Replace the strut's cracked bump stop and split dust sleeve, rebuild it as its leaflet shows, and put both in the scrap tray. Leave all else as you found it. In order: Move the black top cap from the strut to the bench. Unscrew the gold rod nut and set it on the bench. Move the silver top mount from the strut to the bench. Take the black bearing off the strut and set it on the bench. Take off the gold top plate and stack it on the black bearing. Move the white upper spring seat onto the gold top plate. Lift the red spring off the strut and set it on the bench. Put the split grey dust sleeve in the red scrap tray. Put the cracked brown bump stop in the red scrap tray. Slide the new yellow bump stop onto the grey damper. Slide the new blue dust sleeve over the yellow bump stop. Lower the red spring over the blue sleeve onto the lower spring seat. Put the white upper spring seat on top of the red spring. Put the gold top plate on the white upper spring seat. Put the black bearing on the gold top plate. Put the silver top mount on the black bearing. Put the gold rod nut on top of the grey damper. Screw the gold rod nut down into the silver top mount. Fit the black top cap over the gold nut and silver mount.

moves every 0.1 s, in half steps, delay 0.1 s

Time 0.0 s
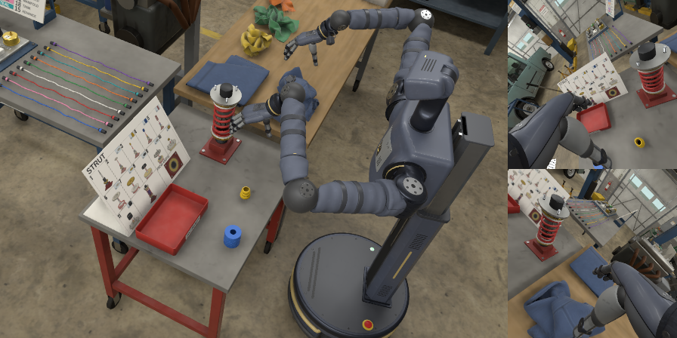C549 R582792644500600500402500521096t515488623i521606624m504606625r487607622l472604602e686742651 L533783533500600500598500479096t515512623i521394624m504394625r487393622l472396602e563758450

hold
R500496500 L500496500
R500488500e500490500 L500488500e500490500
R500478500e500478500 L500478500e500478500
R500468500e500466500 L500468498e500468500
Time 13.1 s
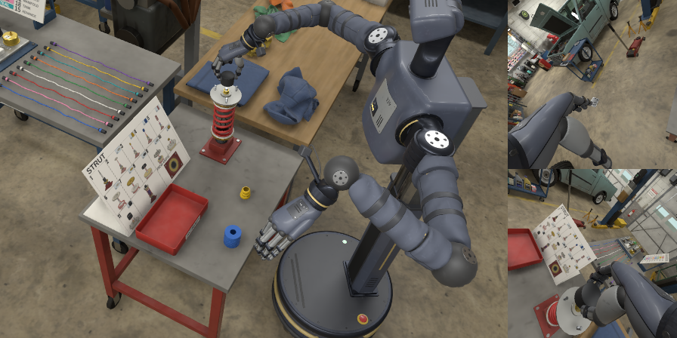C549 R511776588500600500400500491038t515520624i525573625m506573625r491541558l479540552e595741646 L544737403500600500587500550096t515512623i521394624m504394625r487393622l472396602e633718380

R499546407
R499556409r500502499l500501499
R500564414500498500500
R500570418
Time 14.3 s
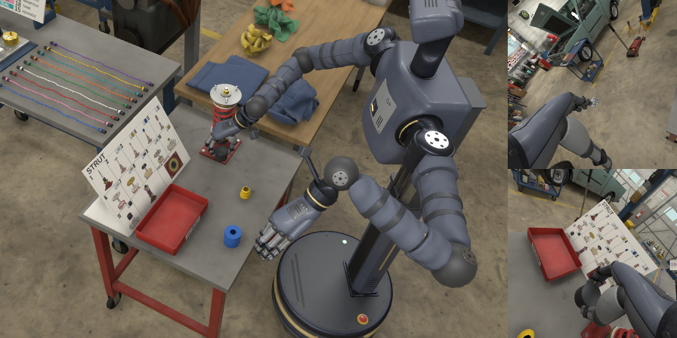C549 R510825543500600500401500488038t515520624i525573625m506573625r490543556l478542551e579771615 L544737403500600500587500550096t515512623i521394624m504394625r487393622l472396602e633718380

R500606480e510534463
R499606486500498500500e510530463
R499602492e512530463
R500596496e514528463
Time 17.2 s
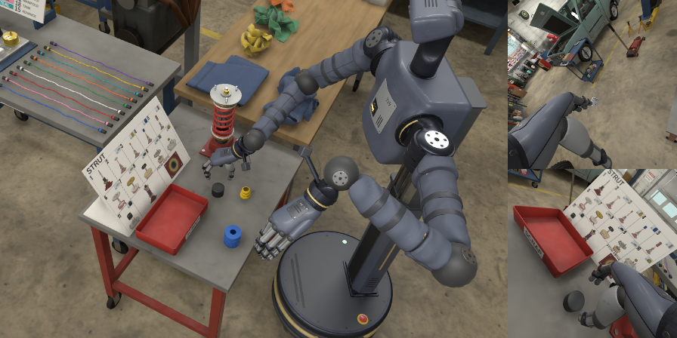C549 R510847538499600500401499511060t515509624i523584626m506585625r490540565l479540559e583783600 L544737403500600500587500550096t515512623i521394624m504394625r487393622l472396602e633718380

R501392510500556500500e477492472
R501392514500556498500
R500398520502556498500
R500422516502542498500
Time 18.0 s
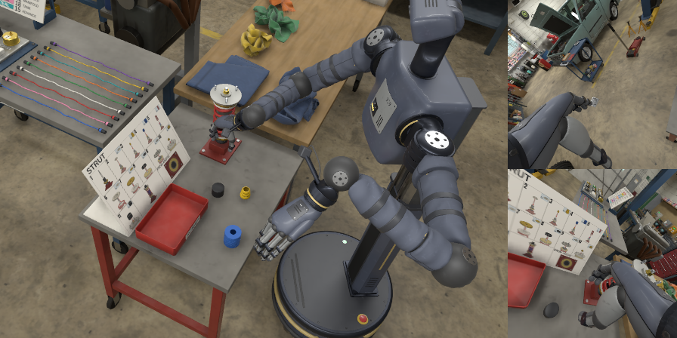C549 R511811544499600499430500571060t515509624i523584626m506585625r490540566l479539560e575780591 L544737403500600500587500550096t515512623i521394624m504394625r487393622l472396602e633718380

R498456516500524500500e417380552
R500444536502534498500e416344558
R501432548500542496500e433340544
R502426564500550498500e458356538
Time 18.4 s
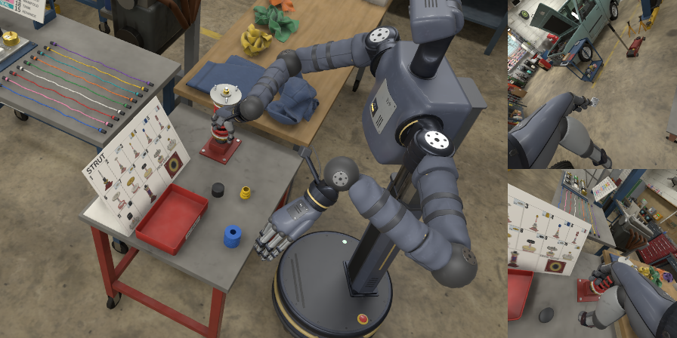C549 R511801548498600500444499583060t515509624i523584626m506585625r490540566l479539560e561758599 L544737403500600500587500550096t515512623i521394624m504394625r487393622l472396602e633718380

R502430579500556498500e480374540
R503442591498558498500e498400544
R502460601498558498500e511430547
R501476609498556498500e519442550
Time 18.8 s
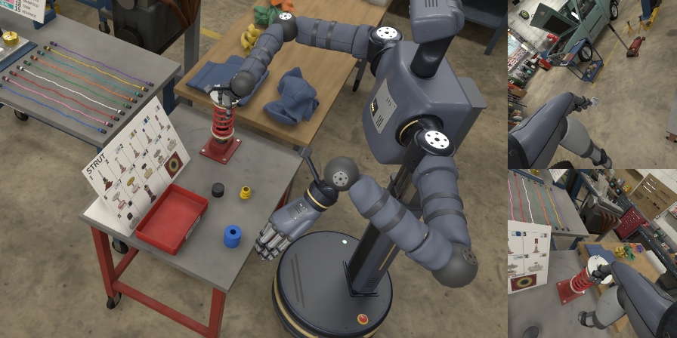C549 R511786564499600500481500598060t515509624i523584626m506585625r490540566l479539560e556731608 L544737403500600500587500550096t515512623i521394624m504394625r487393622l472396602e633718380

R499486610500556498500e522446544 Le502498502
R500500604500554498500e521454534 Le500494500
R501516593500550500500e516464526 Le504496500
R502530564500542500500e505482509
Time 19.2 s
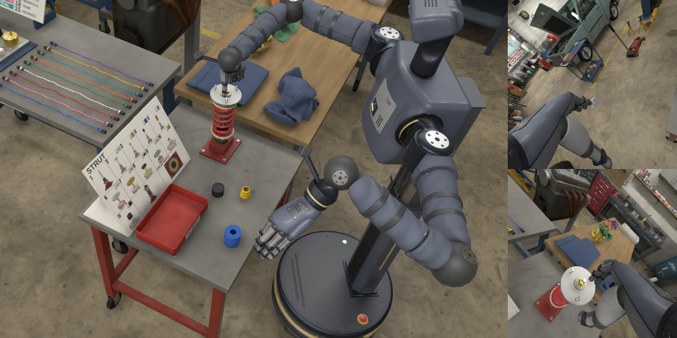C549 R511783587500600500523500597060t515509624i523584626m506585625r490540566l479539560e560719617 L544737403500600500587500550096t515512623i521394624m504394625r487393622l472396602e633718380

R501536534500530500500e498502498
R501530512500516500500e495508493
Re498506498
R500500500
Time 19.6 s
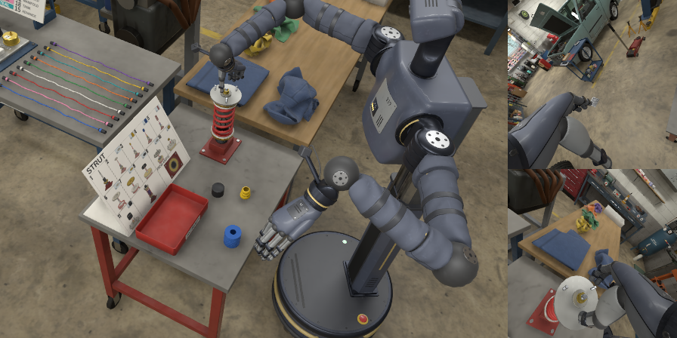C549 R511790596500600500545501589060t515509624i523584626m506585625r490540566l479539560e561718619 L544738403500600500587500550096t515512623i521394624m504394625r487393622l472396602e633718380

hold
hold
hold
hold
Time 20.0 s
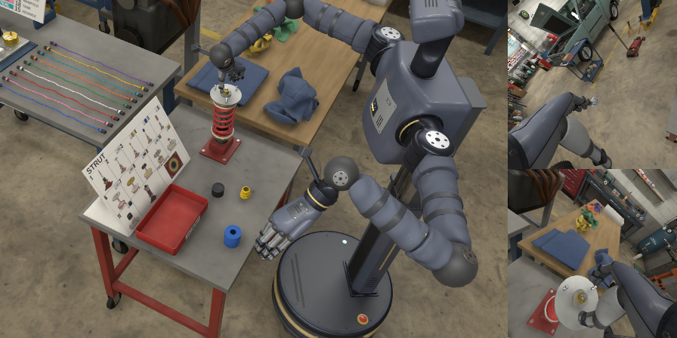C549 R511790596499600500545501589060t515509624i523584626m506585625r490540566l479539560e561718619 L544737403500600500587500550096t515512623i521394624m504394625r487393622l472396602e633718380

R500502502500494498500t500506500i500494500m500493500
R500502502500486500500t500512500i500489500m500488500
R502504502500482500500i500489500m500488500
R502506500500480500500t500511500i500488500m500488500
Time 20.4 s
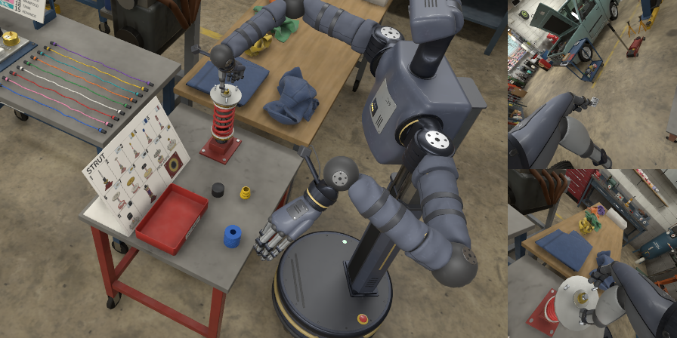C549 R511790597500600500539501592045t515516625i523576626m506576626r490540566l479539560e561718619 L544737403500600500587500550096t515512623i521394624m504394625r487393622l472396602e633718380

R500510500500480500500t500508500i500494500m500495500
R500514500500480500500t500503500i500495500m500495500
R500516500500482500500m500499500
R500516500500486500500t501508498i500494499m500494498r500500499l500500499
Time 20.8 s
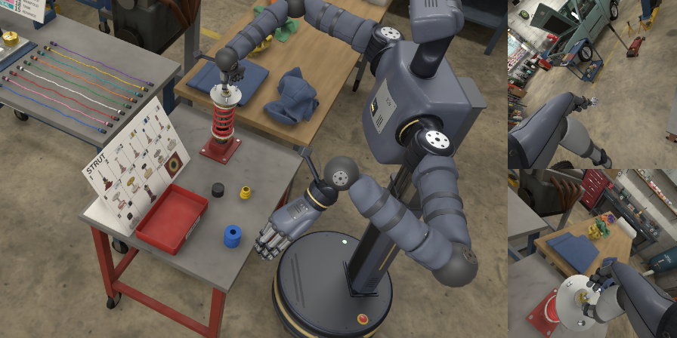C549 R511793597500600500525500597028t515525625i523568626m506568626r490540566l479539560e562718621 L544737403500600500587500550096t515512623i521394624m504394625r487393622l472396602e633718380

R500514500500490500500t500502500i500499500m500499500r500499500l501500500
R502512500500494500500r500499500
R500508500r500500501
R500506500m500501500
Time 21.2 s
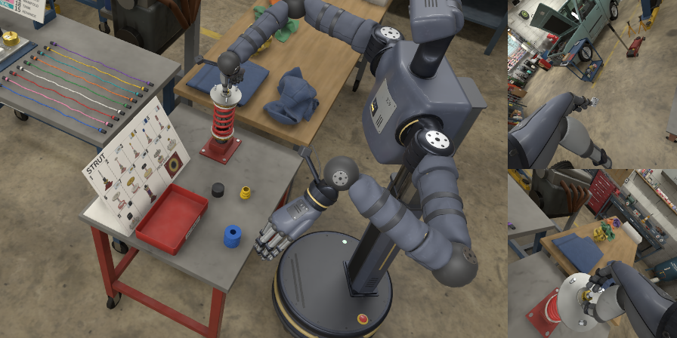C549 R511796597500600500518500598024t515527624i523566626m506566625r490540566l479539560e562720621 L544737403500600500587500550096t515512623i521394624m504394625r487393622l472396602e633718380

R500508500r500501500
R500510500
hold
hold
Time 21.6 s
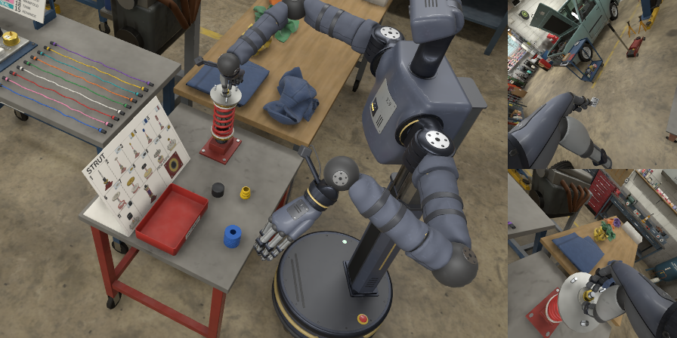C549 R511797597500600500518500598025t515527625i523566626m506566625r490540566l479539560e562720621 L544737403500600500587500550096t515512623i521394624m504394625r487393622l472396602e633718380

R500504500
R500504500500500500500
Rm501501501
R500500500
R500496500
R500496500m500502501
R500496500m500500501
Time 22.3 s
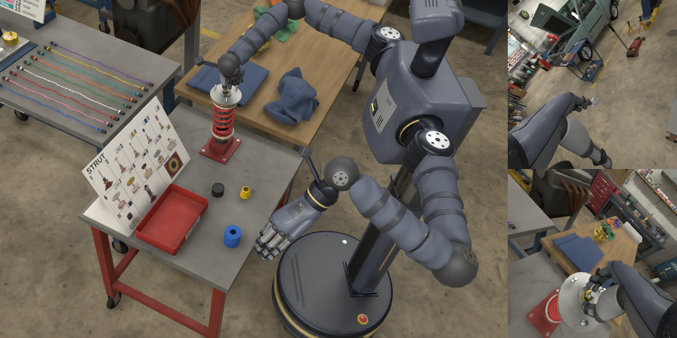C549 R511797597500600500518500598025t515527625i523566626m507567625r490540566l479539560e562720621 L544737403500600500587500550096t515512623i521394624m504394625r487393622l472396602e633718380

Rm499500500
hold
Rt500505500i500495500m500494499
Rt500506500i500494500
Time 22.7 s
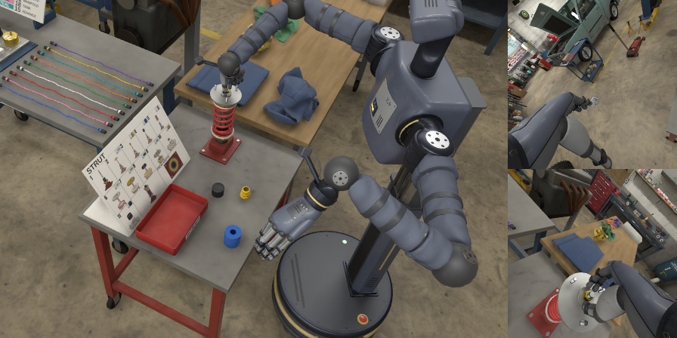C549 R511796597500600500518500598025t515527625i523566626m506567626r490540566l479539560e562720621 L544737403500600500587500550096t515512623i521394624m504394625r487393622l472396602e633718380

Ri500494500m500494500
Rt500501500i500498500m500499500
Rt501513496i499494498m499495498r500500499l500500499
Rt503525491i498489496m499490495r500500497l500500497
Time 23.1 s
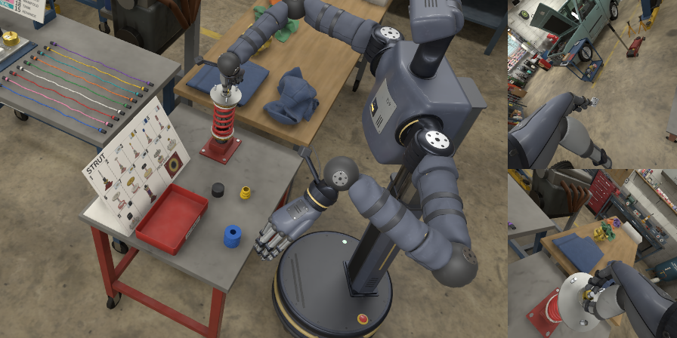C549 R511796597500600500518500598016t515530625i524561626m506561625r490540566l479539560e562720621 L544737403500600500587500550096t515512623i521394624m504394625r487393622l472396602e633718380

R500500502500496500500t503529488i498487494m499488494
R502500502500482500500t503528488i498487494m500488494r500500497l501500497
R502500502500462500500t503531486i498486494m500487493r500500497l501501497e512488517
R502498502500438500500t504535482i497484493m500484492
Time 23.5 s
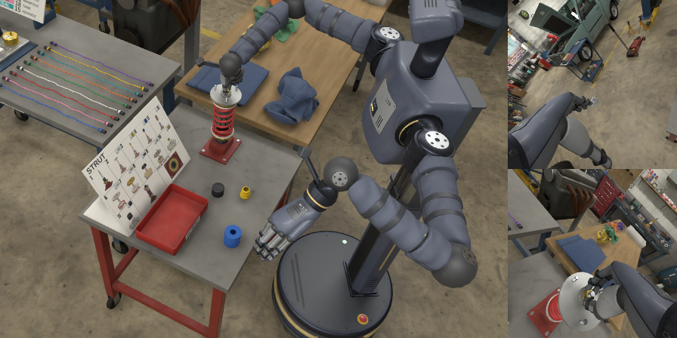C549 R511797596500600500509500600011t516534624i524559624m506560624r490540563l479539556e563720622 L544738402500600500587500550096t515512623i521394624m504394625r487393622l472396602e633718380

R502498504500420500500t502536481i497483492r500500497l500500498e534482542
R500500504500412500500t499534482m499485492r500500497l500500498
R498498502500410502500t494532484i497484493m498488493l500500498e551484553
R498498500500410502500t490529486i496485494m498490495r500501497l500501498
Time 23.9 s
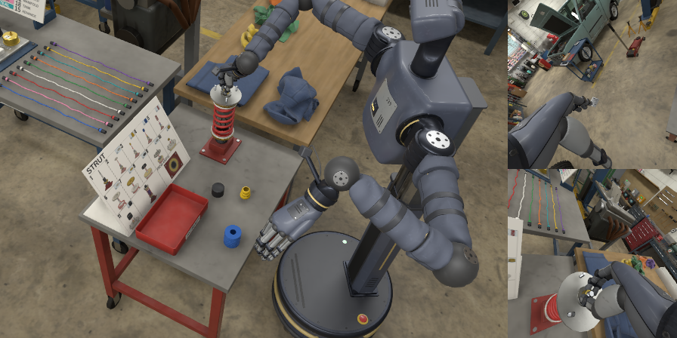C549 R512797597501600500452500588007t526536623i524559624m507557623r491540559l479540553e570717630 L544737403500600500587500550096t515512623i521394624m504394625r487393622l472396602e633718380

R498498498500410500500t487526488m499492496
R502498498498410500500t486524489m501493497l500501499
R502498500498414500500t485525489m501492496r499501499l500501499e570514549
R502500504500430500500t488525488i499485494m501488494
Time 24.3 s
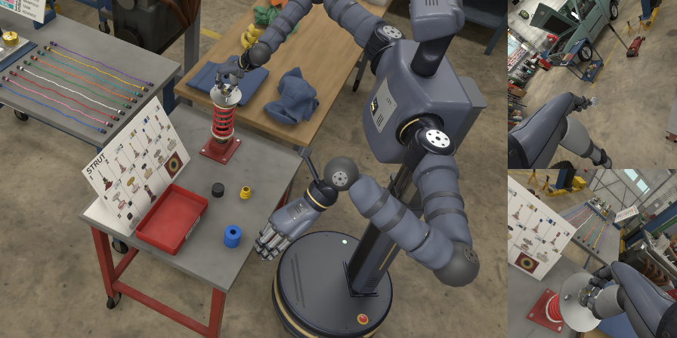C549 R511796596501600500408500538008t521536623i522559624m505560624r491541557l479541552e582715641 L544738402500600500587500550096t515512623i521394624m504394625r487393622l472396602e633717380

R501500508500450502500i499487495r499501499l500501499
R499500510498474502500t494524489i499490496r500501499
Rt496523490i499494498m499486494r500502499
Rt496522491i499495498m498487494
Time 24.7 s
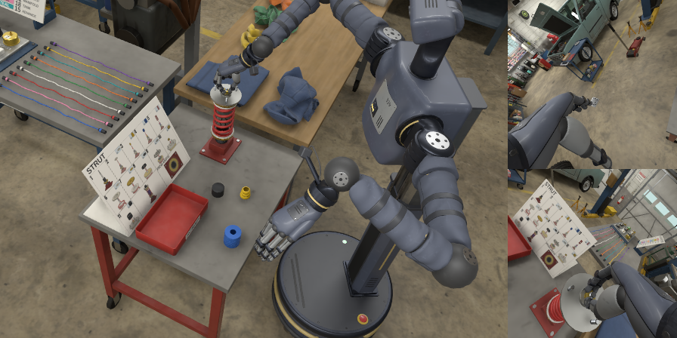C549 R511796596499600500400499507009t514535623i523555624m507562625r490542556l478542551e590717646 L544737402500600500587500550096t515512623i521394624m504394625r487393622l472396602e633718380

Rt496521491
R499500510500498498500i499496498
R499502510500480498500m500487494
R499502510500460498500t497524490i498494498m500485493
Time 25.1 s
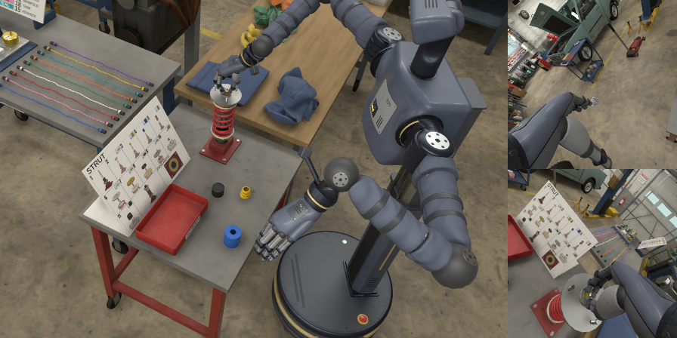C549 R512796595500600500400500503009t514535623i524556624m505562625r490543556l478542551e591717647 L544738402500600500587500550096t515512623i521394624m504394625r487393622l472396602e633718380

R499502510500450500500t498526488i498493497m500484492
R499502510500448500500t498528488i498492497
R497502510500448498500t498529487i498490497m499482492
R497502510500448498500e504502502
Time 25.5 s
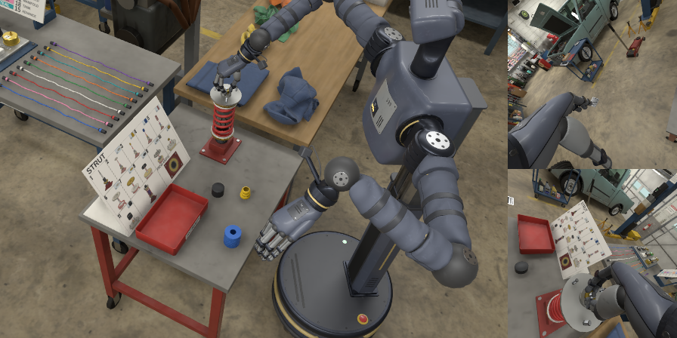C549 R512796596500600500406500466009t514535623i523555624m507562625r490543556l478542551e594717648 L544737403500600500587500550096t515512623i521394624m504394625r487393622l472396602e633718380

R495502510500448500500e502516502
R495502510500446500500t499526489i499493497m498485494e494524499
R495502510500446500500t499523491i499495498m498486495e490520497
R493504509498444498500t498520493i499497499m498487495
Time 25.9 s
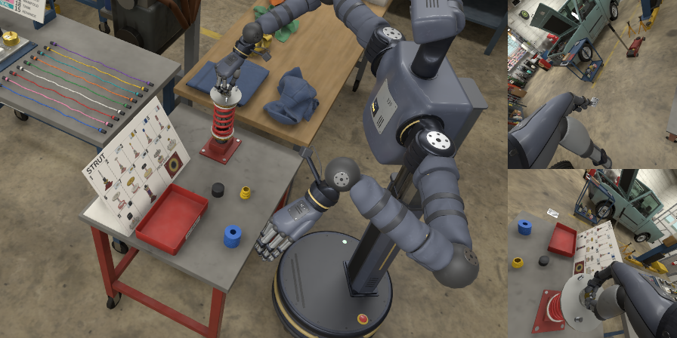C549 R512796596500600501427501431009t513535623i524555624m508562625r490543556l478542551e594719648 L545737402500600500587500550096t515512623i521394624m504394625r487393622l472396602e633718380

R493504507498434498500t498517494i499498499m498488495
R491504505500420500500t497515495m499489496
R491504505500410500500t497513495i500498499m499490496
R492504503498400498500m499488495e421516444
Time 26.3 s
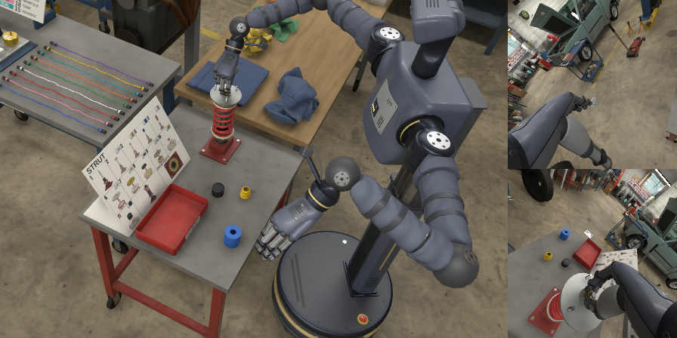C549 R512796597499600501473501404010t514535624i523556624m507562625r490543556l478542551e588723645 L545737403500600500587500550096t515512623i521394624m504394625r487393622l472396602e633718380

R492504501500394498500t497516494i499496499m499486494e412510431
R492504499500392498500t498520492i498494498m499485493
R494504499500390498500t498522491i498493497m499484493
R494504497500390498500
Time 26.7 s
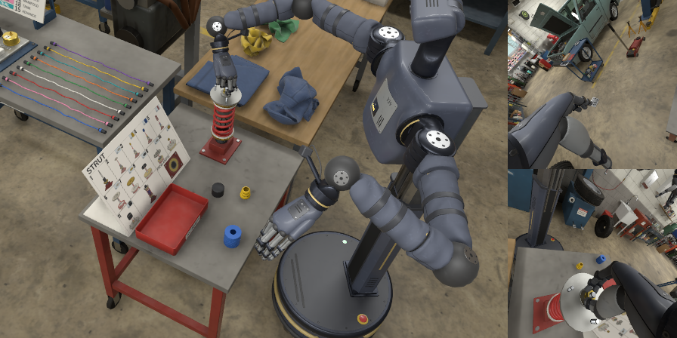C549 R512796597499600500550501413009t514535624i523556625m506562625r490543556l478542551e572726632 L544737403500600500587500550096t515512623i521394624m504394625r487393622l472396602e633718380

R494504495502392498500t498522491e438498418
R497504494502392498500t498524490i499493497m500483492
R497504494502402498500t499525489i499492497
R499504492502424496500t499526489
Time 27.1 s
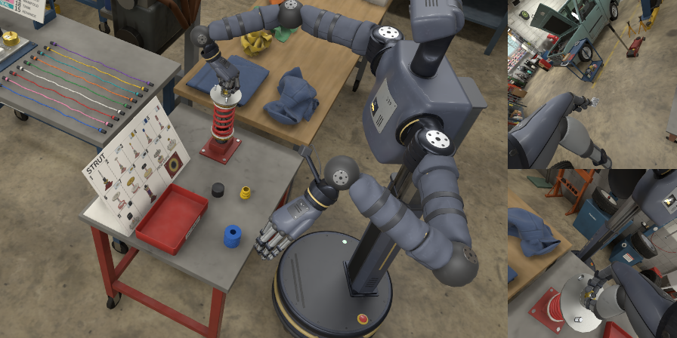C549 R511796598499600500597501476009t514534624i524555624m506561624r490543556l478542551e560726617 L544737403500600500587500550096t515512623i521394624m504394625r487393622l472396602e633718380

R501504494500452498500t499525489i498494498
R503504494500478498500
Rt498523491i498496499m498487495
Rt498522492
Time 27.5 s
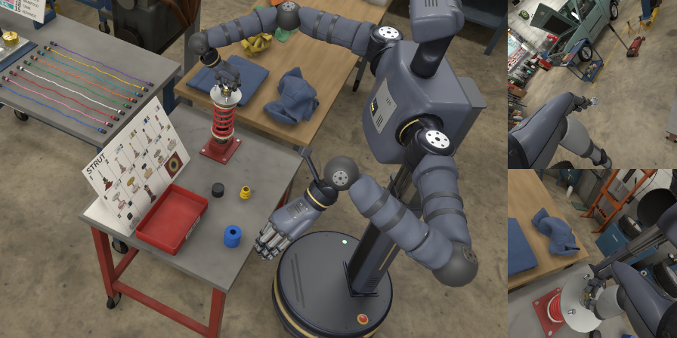C549 R511796598499600500600501506009t514534624i523555624m507561624r490543556l478542551e557726613 L544737403500600500587500550096t515512623i521394624m504394625r487393622l472396602e633718380

Rt498521492m498486494
R503504492t499511497i500498499m500493497
Rt501500500i500500499m501500500
R503504492498514500500t500499500i500502500m501501500
R501504492498536500500t500498500i500503500m501503500e502504504
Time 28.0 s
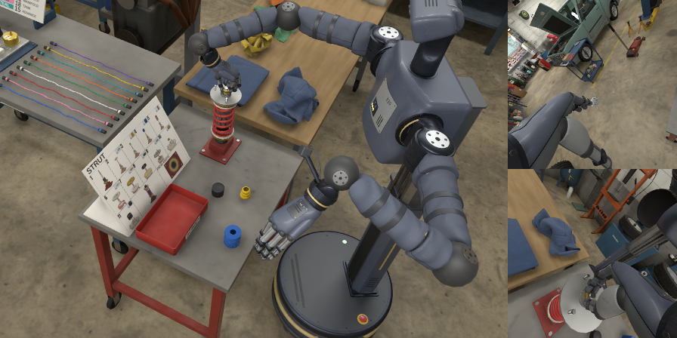C549 R511796597499600501600501505011t515532624i523556624m507562625r490543556l478542551e557726612 L544737403500600500587500550096t515512623i521394624m504394625r487393622l472396602e633718380

R500502496500562500500t499497499i500503500m500504500e505502513
R500500496500588500500t500494499i500508500m500507500r500499502l500499501
R502500498498604500500t500494500i500510500r500496504l501497503
R502500500498608500500i499510500m500503500r500499505l500499504e545506569
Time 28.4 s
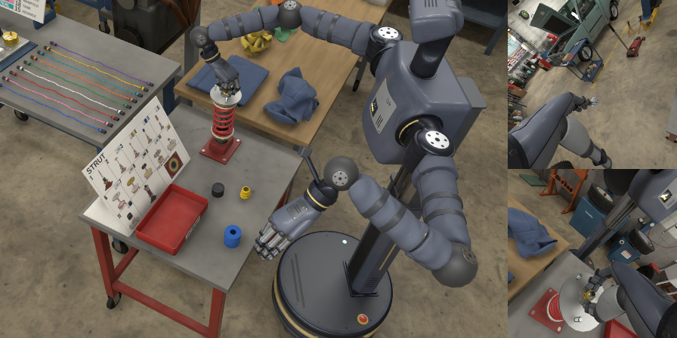C549 R511797597499600501588501453022t514528624i524563625m507568625r490543557l478541551e560727616 L544737403500600500587500550096t515512623i521394624m504394625r487393622l472396602e633718380

R502500502500608500500i500504501m500499501r500499503l500499503
R502498500500610500500i500500501r500501505l500499506e572488581
R502498500498610502500
R500498502498608502500t501501500m499499499
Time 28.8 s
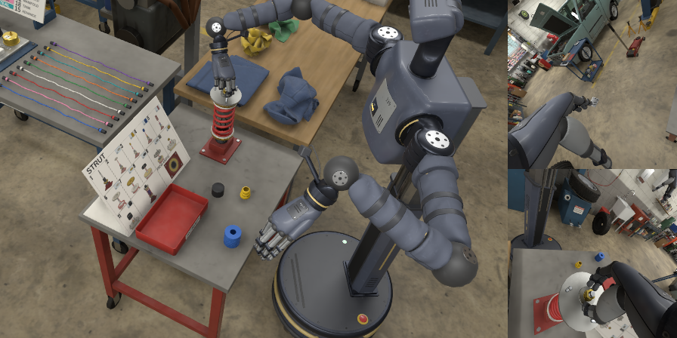C549 R511797597501600502526501403029t514525624i524569625m507569626r490541562l478539557e572727632 L544737403500600500587500550096t515512623i521394624m504394625r487393622l472396602e633718380

R502500502498602502500r500500502e579484560
R502500500500594502500
R502500498500586502500r500499501e551476533
R500500498500572502500r500499501
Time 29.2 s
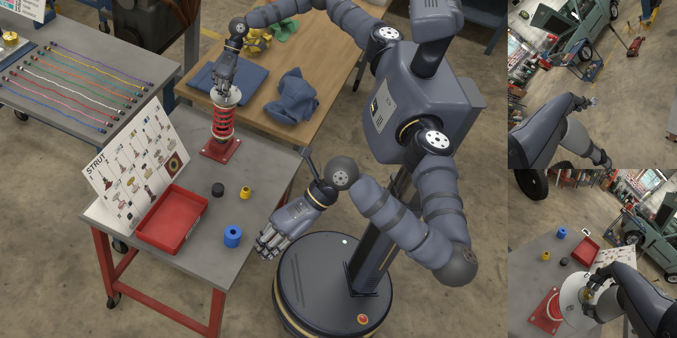C549 R511797597501600501453501412028t515525624i524568626m506568625r490541565l478539559e588723645 L544737403500600500587500550096t515512623i521394624m504394625r487393622l472396602e633718380

R500500498500562502500
R502500500500558500500
R502500500498556500500
R500500498498556500500
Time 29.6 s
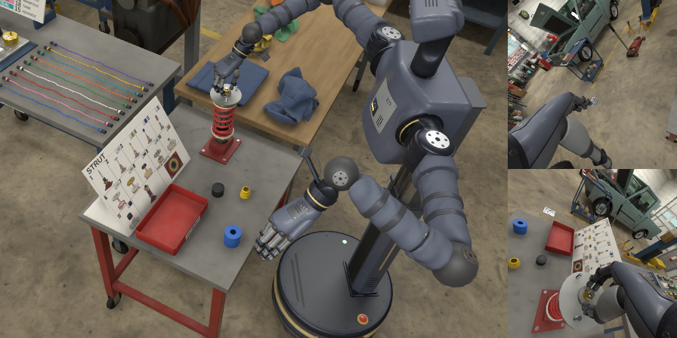C549 R511797597501600501418501443028t515525624i524568626m506568625r490540566l478539559e594719648 L544737403500600500587500550096t515512623i521394624m504394625r487393622l472396602e633718380

R500500498500556500500
R498500500502558500500
R498500500500562500500
R498500500500574500500
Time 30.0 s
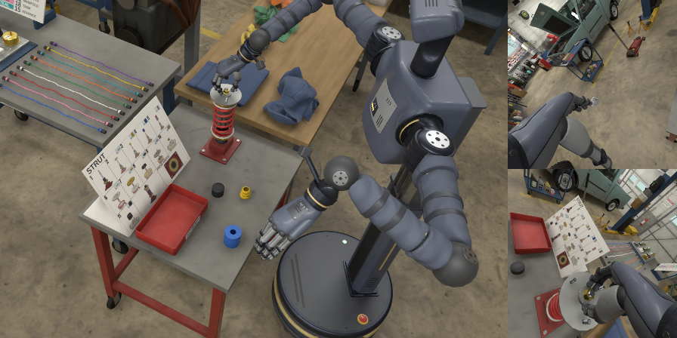C549 R512797597501600500402501482028t515525624i524568626m506568625r490540566l478539559e594719648 L544737403500600500587500550096t515512623i521394624m504394625r487393622l472396602e633718380

R498498502500586502500
R498498500502598502500
R500500500502606500500e424502452
R500502500500610498500
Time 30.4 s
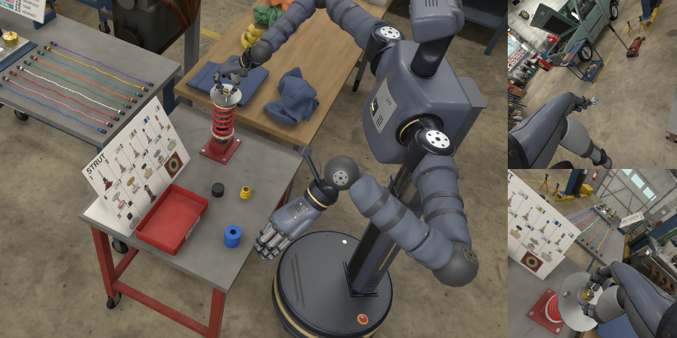C549 R511797597500600499412500547028t515525624i524568626m506568625r490540566l478539559e587721644 L544737403500600500587500550096t515512623i521394624m504394625r487393622l472396602e633718380

R498500500500610498500
R500500498500610498500e428512433
R502500500502610498500
R502500500502610498500
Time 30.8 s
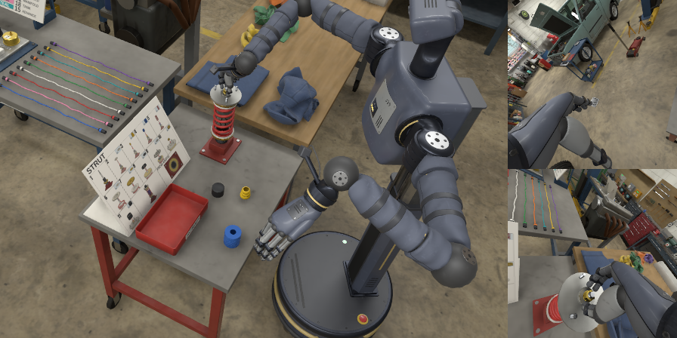C549 R511797597499600499474500597028t515525624i524568626m506568625r490540566l478539559e571723631 L544738403500600500587500550096t515512623i521394624m504394625r487393622l472396602e633718380

R502502498500610498500e459524444
R500502498498608498500e463508446
R500500500498606500500
R498498500500584500500e489534473
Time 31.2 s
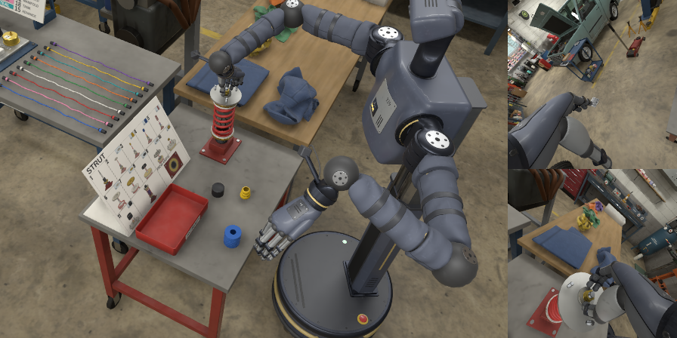C549 R511797597499600500553500584028t515525624i524568626m506568625r490540566l478539559e561727619 L544737403500600500587500550096t515512623i521394624m504394625r487393622l472396602e633718380

R500500502500542498500
hold
hold
hold
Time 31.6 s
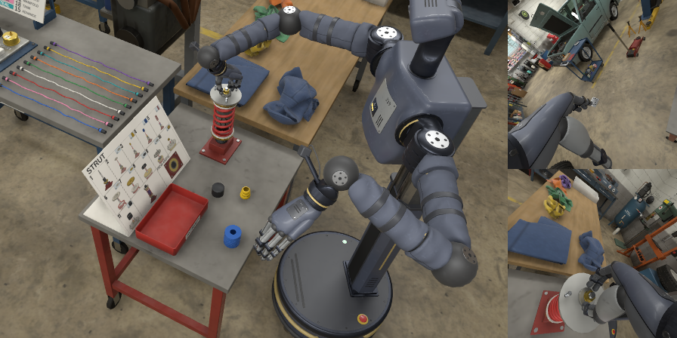C549 R511797597500600500575500566028t515525624i524568626m506568625r490540566l478539559e560732615 L544737403500600500587500550096t515512623i521394624m504394625r487393622l472396602e633718380

R500500498500500500500
R500500500
Rt500504500i500495500m500496500
hold
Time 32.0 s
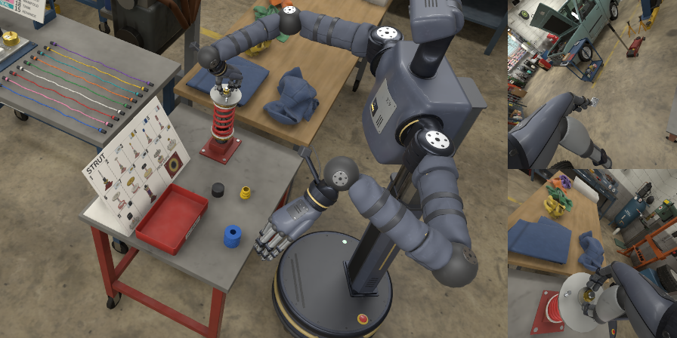C549 R511797597500600500575500566028t515526624i524568626m506568625r490540566l478539559e560732615 L544737403500600500587500550096t515512623i521394624m504394625r487393622l472396602e633718380

Rt500504500i500494500m500496500
R500500500500498500500t500504500i500494500m500496500
R500500500500490500500m500496500
R500500500500470500500t500499500i500499500m500498500
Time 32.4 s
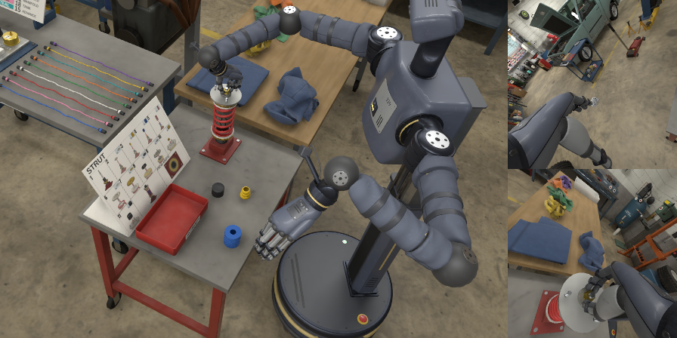C549 R511797597500600500574500567017t515530624i524561626m506563625r490540566l478539559e560732615 L544737403500600500587500550096t515512623i521394624m504394625r487393622l472396602e633718380

R500500500500446500500t500505498i500498498m500499499
R500500500500418502500t501511497i499495498m500497498r500500497l501501498e517478532
R502498500500400502500t501516495i499493497m500494497l501501497
R504498502500394500500r500500497
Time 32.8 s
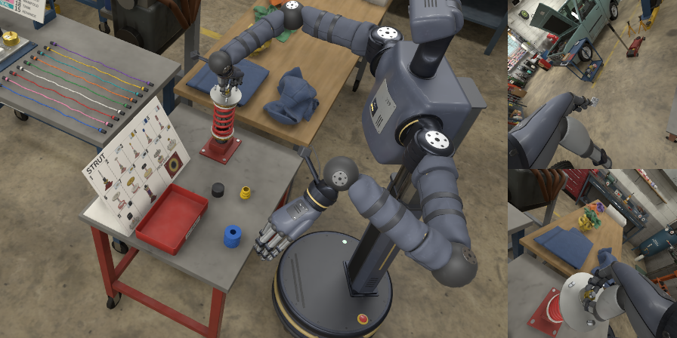C549 R511797597499600500534500594012t517533624i523558624m506561624r490540564l479539558e562729619 L544738403500600500587500550096t515512623i521394624m504394625r487393622l472396602e633718380

R504498502500392498500i499493498m500494498r500500497l501500498e543472556
R502498502500392500500t499514496r500500497l501500498
R502498504500392500500t498514496l500500498
R504498504500392500500r500500497l500500498e572488565
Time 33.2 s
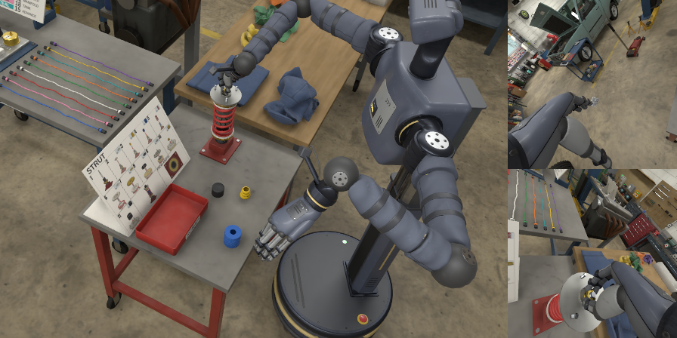C549 R511797596500600500455500589011t517533624i524557625m506560624r490540561l479540555e570724631 L544738402500600500587500550096t515512623i521394624m504394625r487393622l472396602e633718380

R502498504500392500500t498514495l500500498
R502500504500390500500
R501498506498396502500r500501498l500501498e572490547
R501498506498410502500
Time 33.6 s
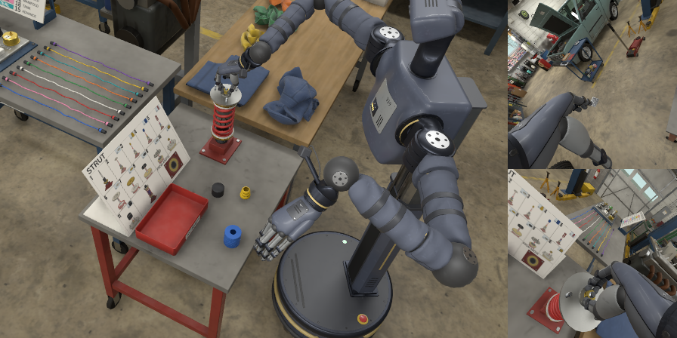C549 R511797596501600501404501528011t517534624i524558625m506561625r490540559l479540553e586722644 L544738403500600500587500550096t515512623i521394624m504394625r487393622l472396602e633718380

R499500506498422500500
R499500506498428500500t498513496m500493497r499501499l500501499
R499500506498436502500
R497500506500444502500
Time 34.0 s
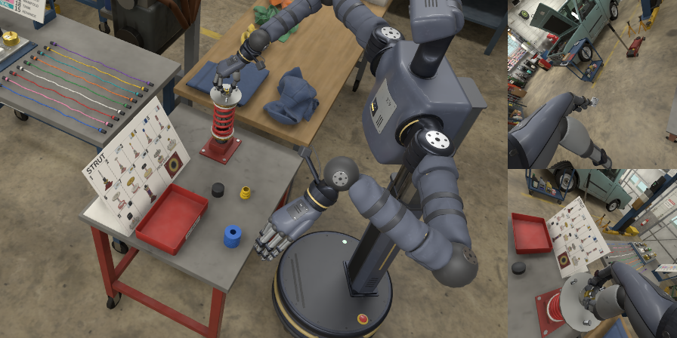C549 R512797596501600500405501469011t517534624i524558625m506561625r490541557l478541551e594720649 L544737403500600500587500550096t515512623i521394624m504394625r487393622l472396602e633718380

R497500508500446500500r500501499
R497500508498446500500e488494495 Le500500502
R495500506498444500500
R495500506500442500500
